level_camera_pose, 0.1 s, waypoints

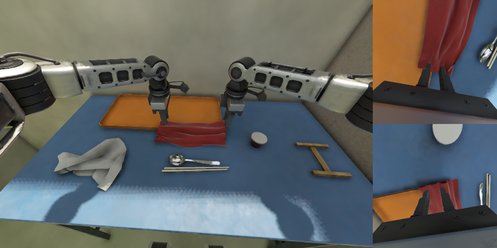R 164 390 409, -1 100 0, -5 0 -100, 28. L -86 389 418, 3 100 2, -7 2 -100, 22. Base. Camera 467, 0 71 71, 100 0 0
R541598352499600500495500400028 L479597355503600502493502400022 B500500500

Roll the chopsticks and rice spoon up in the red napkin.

R544598341500600500493500400028 L486598344500600500494500400022
